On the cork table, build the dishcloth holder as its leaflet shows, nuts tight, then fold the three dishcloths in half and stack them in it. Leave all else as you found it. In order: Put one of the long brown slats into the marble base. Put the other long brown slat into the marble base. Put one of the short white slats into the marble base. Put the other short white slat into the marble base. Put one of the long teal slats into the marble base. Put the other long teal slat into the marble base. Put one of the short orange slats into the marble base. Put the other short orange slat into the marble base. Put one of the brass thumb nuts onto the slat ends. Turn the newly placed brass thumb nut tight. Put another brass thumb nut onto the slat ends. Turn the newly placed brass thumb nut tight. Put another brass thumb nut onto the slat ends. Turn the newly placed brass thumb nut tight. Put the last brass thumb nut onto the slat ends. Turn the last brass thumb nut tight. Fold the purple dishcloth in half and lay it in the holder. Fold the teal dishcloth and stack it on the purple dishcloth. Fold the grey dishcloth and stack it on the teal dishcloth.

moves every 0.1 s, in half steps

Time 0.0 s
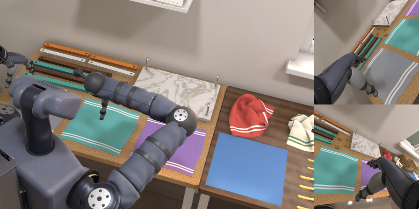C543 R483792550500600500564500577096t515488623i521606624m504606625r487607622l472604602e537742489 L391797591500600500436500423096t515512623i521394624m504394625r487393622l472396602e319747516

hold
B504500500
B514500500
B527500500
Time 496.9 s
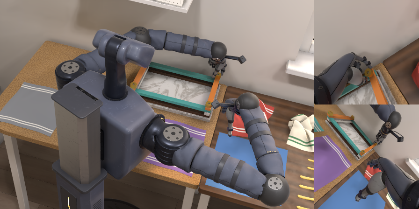C543 R590801550500600500496500600096t515488623i521606624m504606625r487607622l472604602e604767449 L592817638500600500471500404008t500469624i529437625m507455570r490459562l478459556e504763620

Lt514508500i486493500
Lt513504500i488497500
Lt508497499i493504499
Lt504487497i498513497
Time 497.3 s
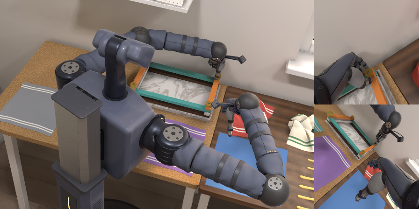C543 R590801550500600500496500600096t515488623i521606624m504606625r487607622l472604602e604767449 L592817638500600500471500404014t514473624i516434625m507455570r490459562l478459556e504763620

Lt502482496i501518496
Lt498483496i502518495
Li503517495
Lt498483495i504518494
Lt498482495i505518494
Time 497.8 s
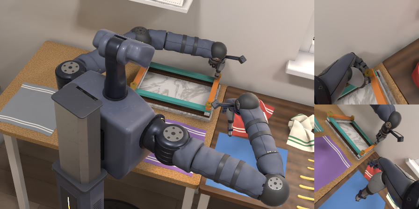C543 R590801550500600500496500600096t515488623i521606624m504606625r487607622l472604602e604767449 L592817638500600500471500404011t512472624i516435625m507455570r490459562l478459556e504763620

Lt498481495i505518494
Lt499480496i504519494
Lt501480496
Lt503480497i499519494
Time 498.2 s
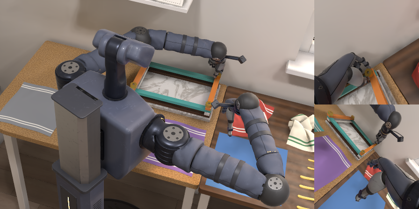C543 R590801550500600500496500600096t515488623i521606624m504606625r487607622l472604602e604767449 L592817638500600500471500404006t504468624i525438625m507455570r490459562l478459556e504763620

Lt505481497i497519494
Lt497499501i503503500
Lt496502500i504501499
Lt497504500i504499499
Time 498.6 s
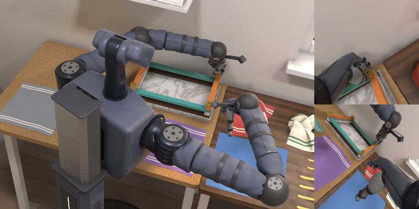C543 R590801550500600500496500600096t515488623i521606624m504606625r487607622l472604602e604767449 L592816638500600500471500404003t499466624i530439626m507455570r490459562l478459556e504763620

L498502499t501505500i500497500
Lt507508500i493494500
Lt513508500i487493500
Lt514506500i486495500
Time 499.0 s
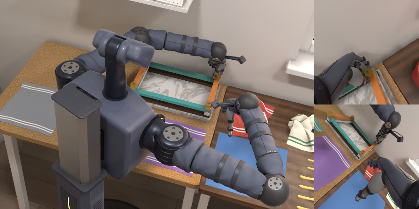C543 R590801550500600500496500600096t515488623i521606624m504606625r487607622l472604602e604767449 L592817638500600500471500404013t505473624i525434625m507455570r490459562l478459556e504763620

Lt510500499i491501499
Lt505491498i496510498
Lt503483496i501517496
Lt498482496i502518495
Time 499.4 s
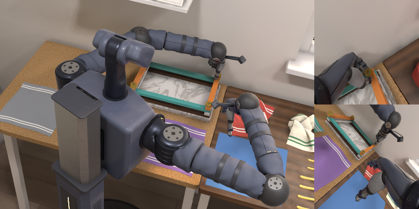C543 R590801550500600500496500600096t515488623i521606624m504606625r487607622l472604602e604767449 L592817638500600500471500404012t514472623i515435625m507455570r490459562l478459556e504763620

Li503517495
Li504517495
Lt499483496
Lt499482496i504518495
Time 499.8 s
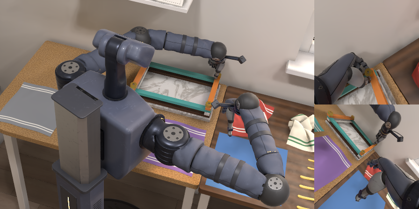C543 R590801550500600500496500600096t515488623i521606624m504606625r487607622l472604602e604767449 L592817638500600500471500404010t510471624i518436625m507455570r490459562l478459556e504763620

Lt500481496i503518495
Lt501481496i503519494
Lt503481496
Lt504481497i499519494
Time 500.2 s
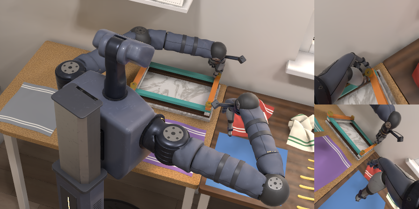C543 R590801550500600500496500600096t515488623i521606624m504606625r487607622l472604602e604767449 L592817638500600500471500404004t503466623i525438626m507455570r490459562l478459556e504763620

L501500498t497499500i503504499
Lt496502501i504502500
Lt496504500i505500499
Lt499504500i502499499
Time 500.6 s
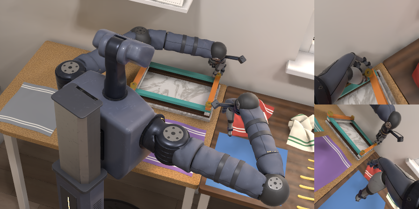C543 R590801550500600500496500600096t515488623i521606624m504606625r487607622l472604602e604767449 L592817638500600500471500404004t498466624i530439626m507455570r490459562l478459556e504763620

Lt504507500i496495500
Lt511508500i489493500
Lt515508500i486493500
Lt512503500i489498500
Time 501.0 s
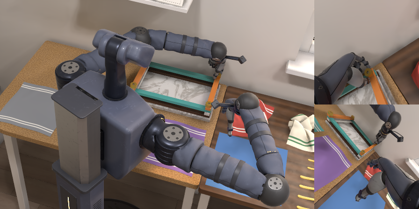C543 R590801550500600500496500600096t515488623i521606624m504606625r487607622l472604602e604767449 L592817638500600500471500404015t508474624i521433625m507455570r490459562l478459556e504763620

Lt507494499i494506499
Lt503485497i499515497
Lt503482496i502518496
Lt499483496i503518495
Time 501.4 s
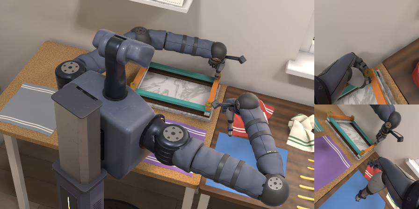C543 R590801550500600500496500600096t515488623i521606624m504606625r487607622l472604602e604767449 L592817638500600500471500404012t514472624i515435625m507455570r490459562l478459556e504763620

Lt498483496
Lt498482495i504518494
Lt498482495
Lt499481495i504518494
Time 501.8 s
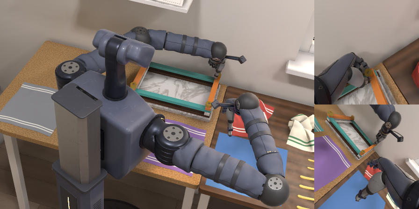C543 R590801550500600500496500600096t515488623i521606624m504606625r487607622l472604602e604767449 L592817638500600500471500404010t509471624i519436626m507455570r490459562l478459556e504763620

Lt501480496i503519494
hold
Lt504481497i500519494
Lt506482497i497519494
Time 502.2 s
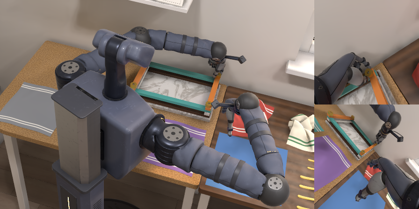C543 R590801550500600500496500600096t515488623i521606624m504606625r487607622l472604602e604767449 L592817638500600500471500404003t503466623i526439625m507455570r490459562l478459556e504763620

Lt497500501i503503500
Lt496503501i503499500
Lt497505500i503498499
Lt502506500i499496499
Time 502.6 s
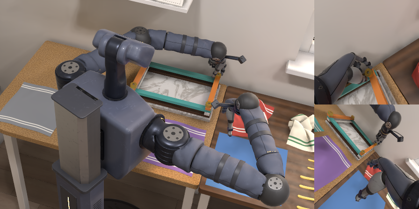C543 R590801550500600500496500600096t515488623i521606624m504606625r487607622l472604602e604767449 L592817638500600500471500404004t498467624i531439626m507455570r490459562l478459556e504763620

Lt508508500i492493500
Lt514508500i487493500
Lt514506500i487495500
Lt509498499i492503499
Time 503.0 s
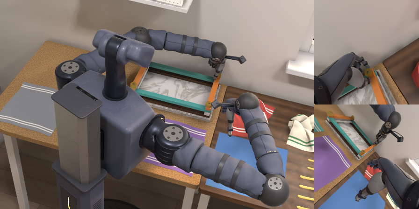C543 R590801550500600500496500600096t515488623i521606624m504606625r487607622l472604602e604767449 L592817638500600500471500404016t511475624i519432625m507455570r490459562l478459556e504763620

Lt505489498i498512498
Lt503482496i501518496
Lt498482496i502518496
Li502517495
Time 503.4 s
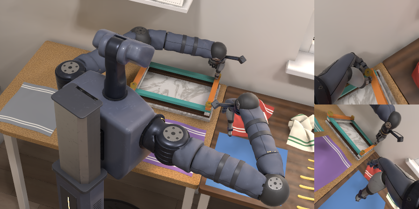C543 R590801550500600500496500600096t515488623i521606624m504606625r487607622l472604602e604767449 L592817638500600500471500404012t514472624i515435625m507455570r490459562l478459556e504763620

Li503517494
Lt499482495i504518494
Lt499481495i505518494
Lt499480495
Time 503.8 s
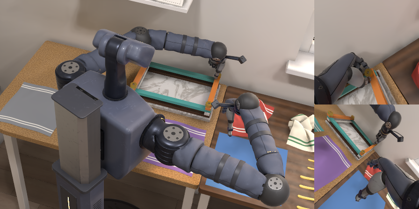C543 R590801550500600500496500600096t515488623i521606624m504606625r487607622l472604602e604767449 L592817638500600500471500404010t509471624i519436625m507455570r490459562l478459556e504763619

Lt501479496i503519494
Li500519494
Lt504481497
Lt497498500i502503500
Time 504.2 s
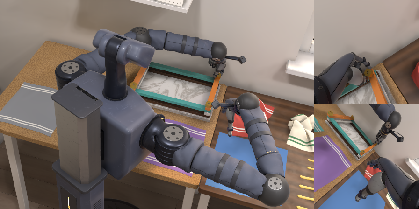C543 R590801550500600500496500600096t515488623i521606624m504606625r487607622l472604602e604767449 L592817638500600500471500404003t502466624i527440625m507455570r490459562l478459556e504763619

Lt496501500i504500500
Lt496502500i505499500
L499502502t499504500i501497499
Lt505507500i495494499
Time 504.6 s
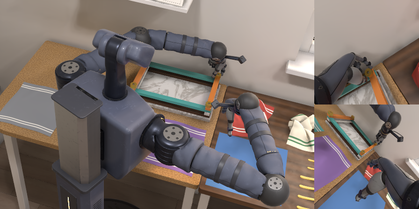C543 R590801550500600500496500600096t515488623i521606624m504606625r487607622l472604602e604767449 L592817638500600500471500404005t498467624i531439625m507455570r490459562l478459556e504763620

Lt512508500i488492500
Lt515507500i486494500
Lt511502500i489499500
Lt506493498i495508498
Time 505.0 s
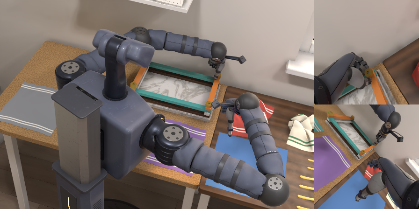C543 R590801550500600500496500600096t515488623i521606624m504606625r487607622l472604602e604767449 L592817638500600500471500404016t513475624i517432625m507455570r490459562l478459556e504763620

Lt503484497i500516497
Lt502481496i502518496
Lt498483496i503517496
Lt498483495
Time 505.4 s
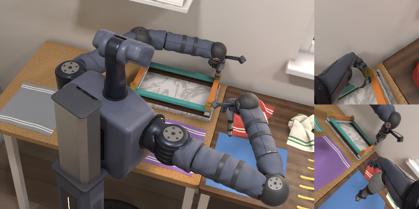C543 R590801550500600500496500600096t515488623i521606624m504606625r487607622l472604602e604767449 L592817638500600500471500404011t514472624i515436625m507455570r490459562l478459556e504763620

Lt497482495i504517494
Li504517494
Lt499481495i504517494
Lt501480496i503517494
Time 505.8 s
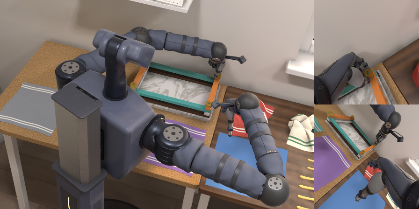C543 R590801550500600500496500600096t515488623i521606624m504606625r487607622l472604602e604767449 L592817638500600500471500404009t508470624i521437625m507455570r490459562l478459556e504763619

Lt502480496i502518494
Lt503480497
Li497518495
Lt497500500i502501500
